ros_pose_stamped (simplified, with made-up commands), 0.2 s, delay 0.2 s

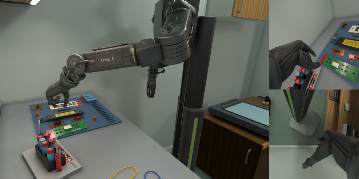R 87 -249 864, -5 -60 -80, 10 79 -60, 81, tips 13 -10 103, 18 89 104, 3 90 105, -11 90 102, -24 88 86. L 538 372 1009, 2 -23 -97, -100 -3 -1, 13, tips 12 -22 105, 13 -57 106, 5 -37 62, -8 -34 55, -18 -33 50. Base. Camera 298 1018 1285, -6 -95 -31, -100 5 3
right_pose: {position: {x: 0.0866, y: -0.2486, z: 0.8644}, orientation: {x: -0.056, y: -0.946, z: 0.318, w: 0.006}}
right_gripper: {position: 0.0806}
right_thumb: {thumb_x: 0.0126, thumb_y: -0.0104, thumb_z: 0.1033}
right_index: {index_x: 0.0177, index_y: 0.0890, index_z: 0.1043}
right_middle: {middle_x: 0.0033, middle_y: 0.0896, middle_z: 0.1053}
right_ring: {ring_x: -0.0105, ring_y: 0.0899, ring_z: 0.1022}
right_little: {little_x: -0.0237, little_y: 0.0879, little_z: 0.0858}
left_pose: {position: {x: 0.5376, y: 0.3722, z: 1.0091}, orientation: {x: 0.713, y: -0.691, z: 0.087, w: 0.077}}
left_gripper: {position: 0.0125}
left_thumb: {thumb_x: 0.0124, thumb_y: -0.0217, thumb_z: 0.1045}
left_index: {index_x: 0.0129, index_y: -0.0569, index_z: 0.1056}
left_middle: {middle_x: 0.0051, middle_y: -0.0367, middle_z: 0.0615}
left_ring: {ring_x: -0.0085, ring_y: -0.0338, ring_z: 0.0552}
left_little: {little_x: -0.0181, little_y: -0.0329, little_z: 0.0501}
base: {forward: 0.0000, left: 0.0000, turn_left: 0.000}

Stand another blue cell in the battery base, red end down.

right_pose: {position: {x: 0.0867, y: -0.2489, z: 0.8643}, orientation: {x: -0.056, y: -0.947, z: 0.318, w: 0.006}}
right_thumb: {thumb_x: 0.0125, thumb_y: -0.0103, thumb_z: 0.1033}
left_pose: {position: {x: 0.5236, y: 0.2844, z: 1.0003}, orientation: {x: 0.631, y: -0.776, z: -0.005, w: -0.008}}
left_gripper: {position: 0.0124}
left_thumb: {thumb_x: 0.0128, thumb_y: -0.0209, thumb_z: 0.1045}
left_index: {index_x: 0.0128, index_y: -0.0564, index_z: 0.1056}
left_middle: {middle_x: 0.0051, middle_y: -0.0368, middle_z: 0.0617}
left_ring: {ring_x: -0.0085, ring_y: -0.0338, ring_z: 0.0553}
left_little: {little_x: -0.0179, little_y: -0.0330, little_z: 0.0502}
base: {forward: 0.0001, left: 0.0000, turn_left: 0.000}
